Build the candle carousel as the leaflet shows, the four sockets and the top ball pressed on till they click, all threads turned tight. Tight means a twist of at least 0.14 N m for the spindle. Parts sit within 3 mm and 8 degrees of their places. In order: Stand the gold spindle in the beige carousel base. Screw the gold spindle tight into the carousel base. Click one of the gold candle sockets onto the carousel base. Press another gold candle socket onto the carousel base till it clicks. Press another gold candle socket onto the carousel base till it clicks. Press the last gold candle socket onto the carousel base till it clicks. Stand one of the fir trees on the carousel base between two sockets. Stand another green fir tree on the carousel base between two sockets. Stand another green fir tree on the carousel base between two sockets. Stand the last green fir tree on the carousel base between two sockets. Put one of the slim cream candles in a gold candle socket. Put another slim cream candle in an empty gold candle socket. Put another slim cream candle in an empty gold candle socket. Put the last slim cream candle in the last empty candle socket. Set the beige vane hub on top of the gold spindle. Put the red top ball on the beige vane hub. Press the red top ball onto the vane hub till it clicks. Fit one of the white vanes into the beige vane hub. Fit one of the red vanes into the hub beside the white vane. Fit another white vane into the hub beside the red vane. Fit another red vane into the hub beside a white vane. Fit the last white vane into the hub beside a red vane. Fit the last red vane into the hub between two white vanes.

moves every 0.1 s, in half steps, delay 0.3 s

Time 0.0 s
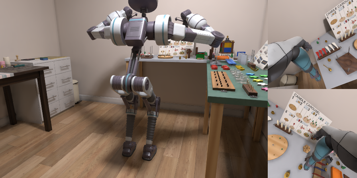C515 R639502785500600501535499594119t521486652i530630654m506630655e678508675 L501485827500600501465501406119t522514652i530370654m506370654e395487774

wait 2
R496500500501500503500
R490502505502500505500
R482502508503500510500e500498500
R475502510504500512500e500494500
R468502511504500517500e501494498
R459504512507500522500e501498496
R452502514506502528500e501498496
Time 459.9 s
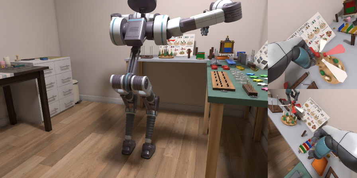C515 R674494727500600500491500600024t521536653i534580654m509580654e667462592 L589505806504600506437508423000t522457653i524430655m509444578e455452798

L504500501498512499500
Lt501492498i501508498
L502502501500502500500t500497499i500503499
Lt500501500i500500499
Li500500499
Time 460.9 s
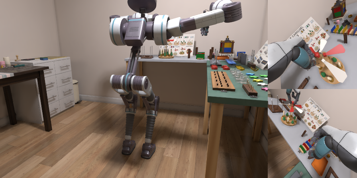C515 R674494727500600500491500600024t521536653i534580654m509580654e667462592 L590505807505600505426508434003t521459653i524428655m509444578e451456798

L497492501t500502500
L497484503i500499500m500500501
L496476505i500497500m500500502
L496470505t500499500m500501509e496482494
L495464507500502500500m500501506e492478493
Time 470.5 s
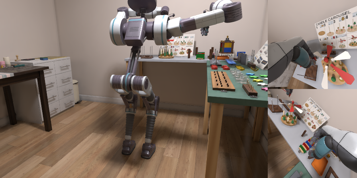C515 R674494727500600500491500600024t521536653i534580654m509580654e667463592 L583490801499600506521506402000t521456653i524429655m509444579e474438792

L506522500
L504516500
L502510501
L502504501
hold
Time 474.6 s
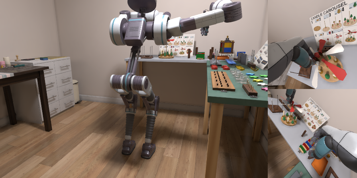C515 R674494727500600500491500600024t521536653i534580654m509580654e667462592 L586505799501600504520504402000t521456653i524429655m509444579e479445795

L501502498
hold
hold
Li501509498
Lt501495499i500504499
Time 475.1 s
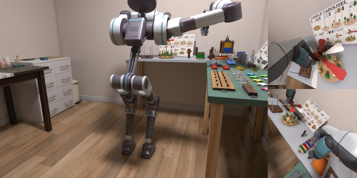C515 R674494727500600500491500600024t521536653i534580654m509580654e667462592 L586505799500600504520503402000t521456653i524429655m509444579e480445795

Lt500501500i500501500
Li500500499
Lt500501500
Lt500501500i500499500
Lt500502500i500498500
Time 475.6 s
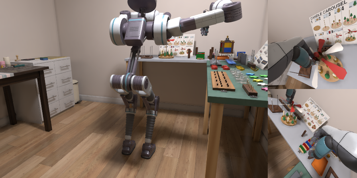C515 R674494727500600500491500600024t521536653i534580654m509580654e667462592 L587505799500600504520504402001t521457654i524428655m509444579e480445795

Lt501504500i500496500
L497494501
L496486500t500501500i500499500m500500501
L496476500t500502500i500498500m500501503
L494470500t500505500i499494500m500502505
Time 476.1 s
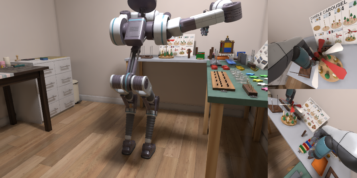C515 R674494727500600500491500600024t521536653i534580654m509580654e667462592 L587505799500600504520503402006t521460654i524425655m509444579e480445795

L492462499t500509500i499491500m500503506
L488456498t500510500i498489500m500500508e484474492
L478450496t500511500i498489500m500500506e474470490
L466446493t500511500i498489500m500499505e465472491
L452444492t500510500i499491500e449476493
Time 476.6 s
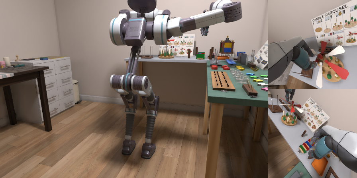C515 R674494727500600500491500600024t521536653i534580654m509580654e667462592 L585498799500600504520503402016t521468654i523417655m509447585e478443794

L441442492m500499503e443474491
L437446491i500497500e440476490
L440450490e442480491
L452462490e454484491
L464472495
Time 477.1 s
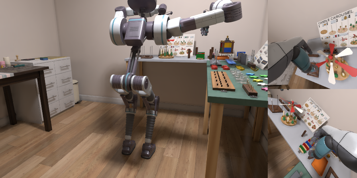C515 R674494727500600500491500600024t521536653i534580654m509580654e667462592 L574484798500600504520504402037t521482654i521403655m509446592e468436792

L480486497
hold
hold
hold
hold
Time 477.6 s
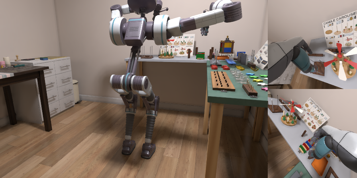C515 R674494727500600500491500600024t521536653i534580654m509580654e667462592 L564477796500600504520504402038t521482654i521402655m509445593e457432790

hold
hold
hold
hold
hold
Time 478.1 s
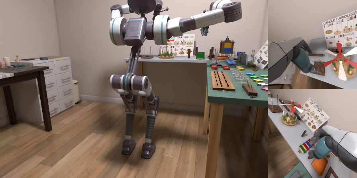C515 R674494727500600500491500600024t521536653i534580654m509580654e667462592 L564477796500600504520504402038t521482654i521402655m509445593e457432790

hold
hold
hold
hold
hold
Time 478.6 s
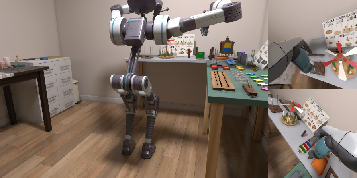C515 R674494727500600500491500600024t521536653i534580654m509580654e667462592 L564477796500600504520504402038t521482654i521402655m509445593e457432790

done
